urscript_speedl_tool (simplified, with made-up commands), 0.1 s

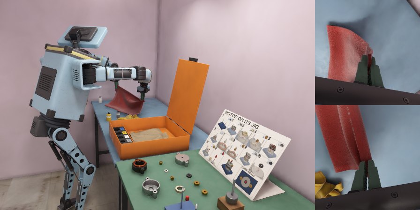R -110 498 1896, -8 98 20, 70 -9 71, 5. L -382 464 2155, 8 99 8, 68 -11 73, 3. Base. Camera 642, 1 28 96, 100 -5 0

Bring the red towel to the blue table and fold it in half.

right: speedl(in_tool([-0.007, 0.072, 0.063, -0.10, 0.02, 0.01]), a=5)
right: rq_move(255)
left: speedl(in_tool([0.001, 0.063, 0.063, -0.08, -0.03, -0.07]), a=5)
left: rq_move(255)
set_base([0.000, 0.000, 0.00])
